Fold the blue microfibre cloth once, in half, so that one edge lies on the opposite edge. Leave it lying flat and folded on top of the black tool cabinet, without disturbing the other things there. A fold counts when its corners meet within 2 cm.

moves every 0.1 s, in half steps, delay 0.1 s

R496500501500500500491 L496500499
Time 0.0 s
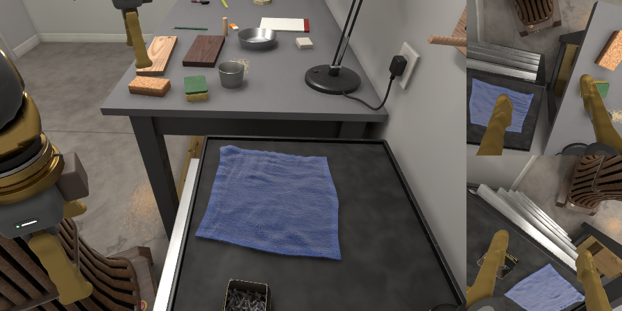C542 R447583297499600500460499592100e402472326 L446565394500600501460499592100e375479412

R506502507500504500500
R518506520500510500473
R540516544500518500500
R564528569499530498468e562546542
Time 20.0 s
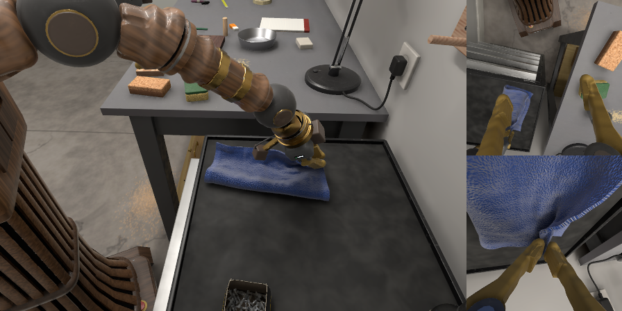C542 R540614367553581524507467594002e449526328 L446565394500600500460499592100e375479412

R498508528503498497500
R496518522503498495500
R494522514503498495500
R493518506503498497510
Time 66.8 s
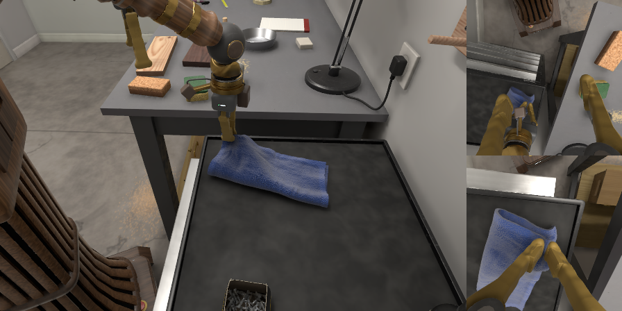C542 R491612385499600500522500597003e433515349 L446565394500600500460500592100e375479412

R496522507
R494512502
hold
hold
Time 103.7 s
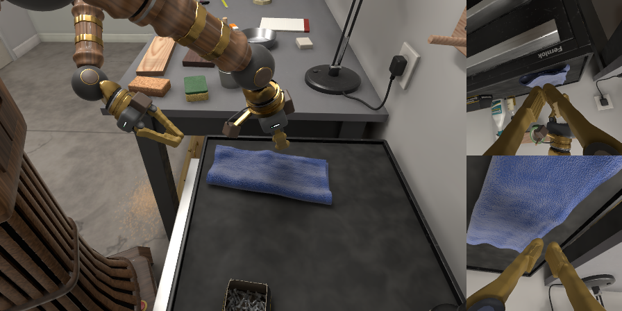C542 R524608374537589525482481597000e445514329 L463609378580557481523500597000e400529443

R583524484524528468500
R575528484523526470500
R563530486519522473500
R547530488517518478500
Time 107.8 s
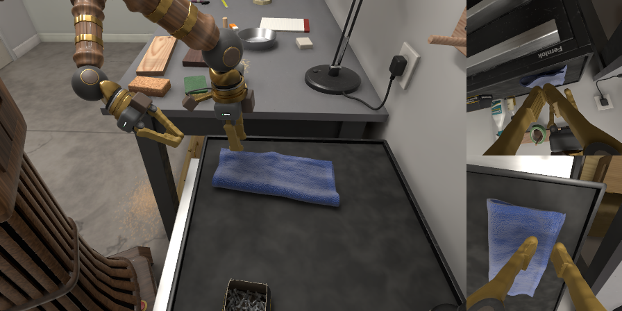C542 R493611378508600502522496598022e432508345 L463609378580557481523500597000e400529443

R462518505494502516500
R480510502
hold
R493500498
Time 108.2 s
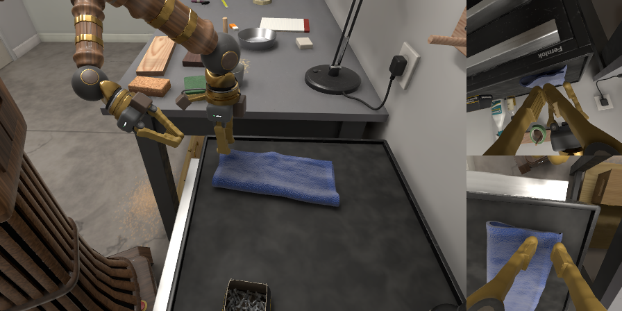C542 R489613379500600500523500597022e433511346 L463609378580557481523500597000e400529443

hold
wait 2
R496512499
R496526501
R496536501
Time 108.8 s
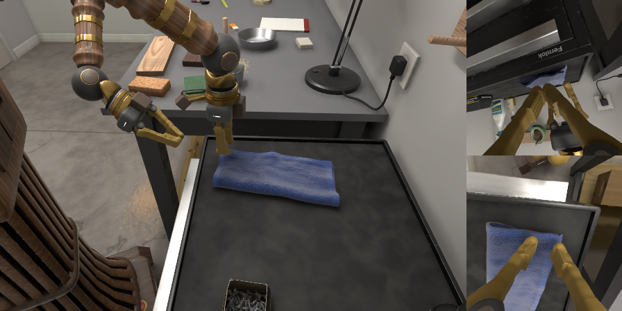C542 R489614379500600500523500597022e433512346 L463609378580557481523500597000e400529443

R498534501
R497526497
R497518497
R494510495
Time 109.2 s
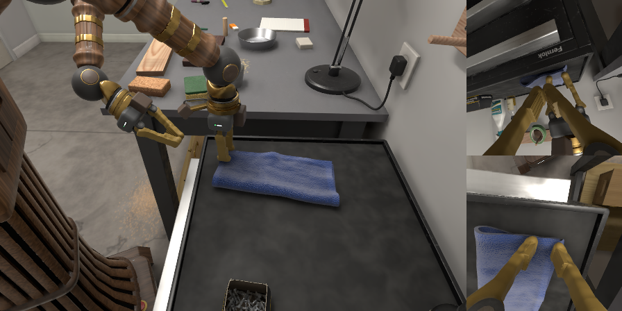C542 R489620379500600500523500597022e435516347 L463609378580557481523500597000e400529443

R494504495502500499496
R494500493
R494500493500500500494
R495500491
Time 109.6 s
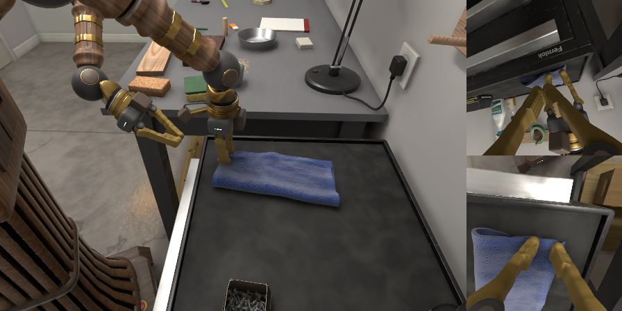C542 R489621379500600500523500597015e435516347 L463609378580557481523500597000e400529443

R495500491500500500496
R495500489
R493500490500502500495
R493500490
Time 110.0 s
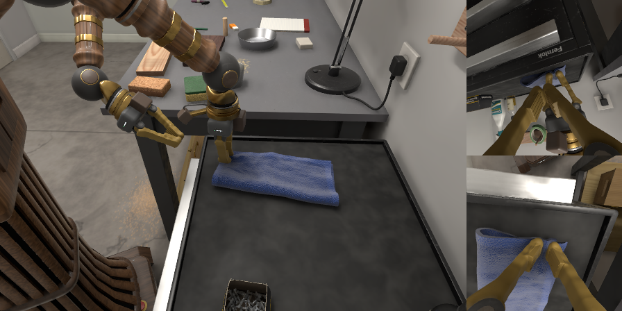C542 R489621378500600500523500597007e435515346 L463609378580557481523500597000e400529443

R493500490500500500500
hold
hold
hold
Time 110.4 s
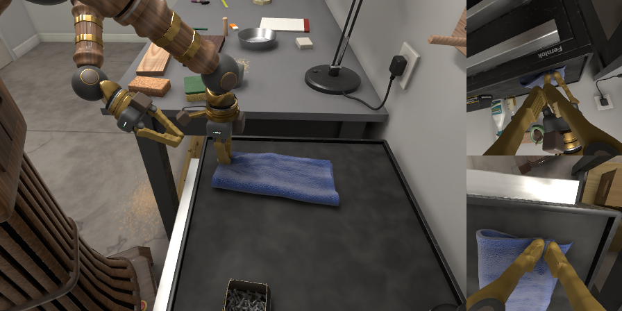C542 R488622376500600500523500597003e435515346 L463609378580557481523500597000e400529443

hold
R497490497 L497502497
R498478494501500502500 L501502496
R502460493 L508506493
R508446491 L517508493
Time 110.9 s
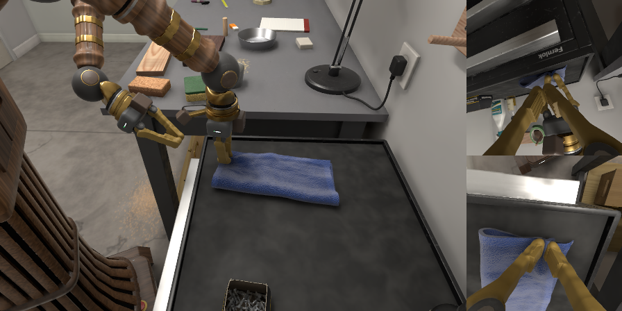C542 R489619376500600500523500597003e435513345 L464609378580557481523500597000e400529443

R512440490 L530512489
R514442490 L542516486
R512452492 L554520484
R510464493 L559524482
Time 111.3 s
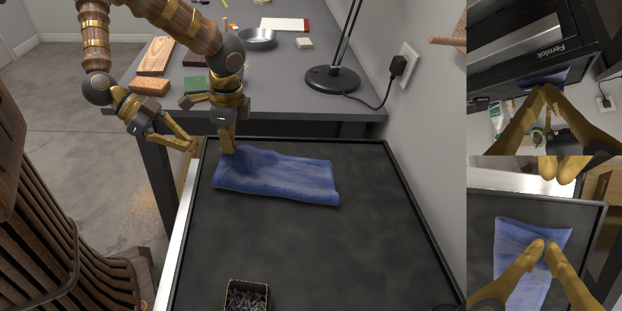C542 R491610375499600500523500597003e434509343 L471612376580557481523500597000e402532439

R505478494 L564524483
R501488496 L564524483
L562522484
L556520485
